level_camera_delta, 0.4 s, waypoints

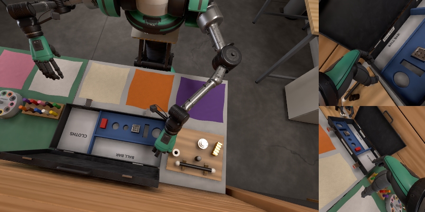R -443 627 425, 0 100 0, 27 0 -96, 96, tips 15 -12 123, 21 106 124, 4 106 125, -13 107 122, -28 104 102. L 19 771 95, 1 100 -2, 49 1 87, 48, tips 15 -15 124, 24 -79 125, 7 -79 125, -10 -40 66, -22 -39 60. Base. Camera 1687, 1 94 35, 100 -1 0

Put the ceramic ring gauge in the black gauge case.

R500500500 L561516476500506500499t500500500i500500500m500501500r500500500l500500500 B500500500
